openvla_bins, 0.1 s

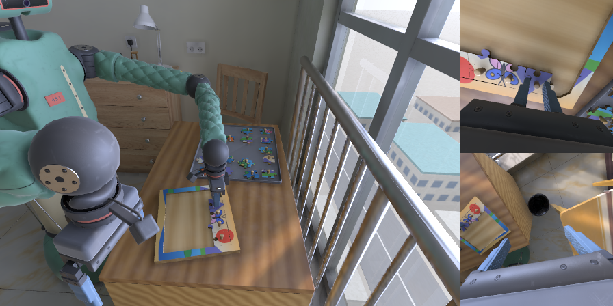R -176 175 407, -2 82 57, -26 54 -80, 110. L -51 171 934, -2 82 57, -19 -56 81, 26. Base. Camera 702, 2 -83 -56

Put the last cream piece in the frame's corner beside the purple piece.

128 128 128 128 128 128 255 132 119 127 128 128 128 61 128 128 128
